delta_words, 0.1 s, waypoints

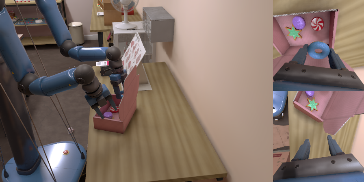R -130 618 912, 30 92 26, 84 -38 38, 56. L -81 690 1183, 18 98 -11, 52 0 86, 65. Base. Camera 1569, 0 50 87, 100 1 0

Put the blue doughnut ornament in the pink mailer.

R right 11 down 1 near 3 tipaway 10 cw 9 tipleft 3 L right 9 down 64 near 21 cw 1 close 2 B500500500
